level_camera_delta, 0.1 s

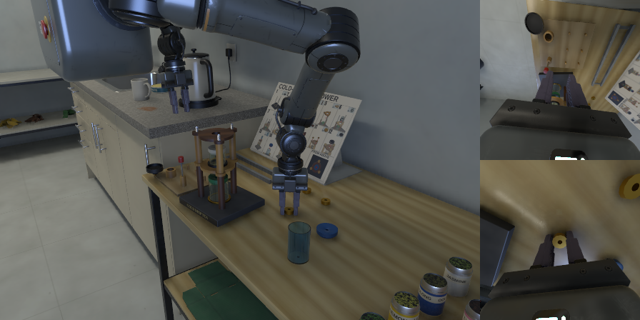R 127 538 932, 0 100 0, 99 0 -12, 27. L -202 306 1200, 8 98 -15, 88 0 47, 28. Base. Camera 1312, -1 38 93, 100 2 0

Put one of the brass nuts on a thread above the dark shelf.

R500500500500501500496 L500500500 B500500500
